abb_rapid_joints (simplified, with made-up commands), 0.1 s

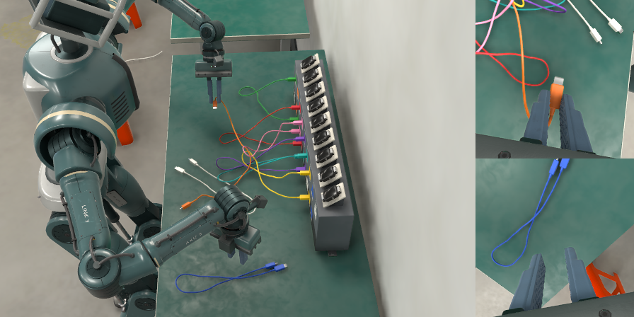R joints 38 71 -35 110 79 -96 -25, 405 -371 177, 4 6 -100, 83 -56 0, 24. L joints 69 78 -88 119 101 -59 -59, 353 253 128, -1 -46 -89, -100 3 0, 13. Torso joints 445. Base. Camera 408 -1256 1427, 0 69 -72, 100 -3 -2
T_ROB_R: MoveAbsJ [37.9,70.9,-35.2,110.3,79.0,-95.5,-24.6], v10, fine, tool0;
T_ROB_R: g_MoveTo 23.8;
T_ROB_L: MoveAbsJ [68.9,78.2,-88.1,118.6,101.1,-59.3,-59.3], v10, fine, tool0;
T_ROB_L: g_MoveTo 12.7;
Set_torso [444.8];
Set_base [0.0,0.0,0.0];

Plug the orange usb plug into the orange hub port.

T_ROB_L: MoveAbsJ [68.5,79.4,-87.7,119.6,98.1,-55.8,-49.4], v60, fine, tool0;
T_ROB_L: g_MoveTo 0.0;
Set_base [0.2,0.0,0.0];
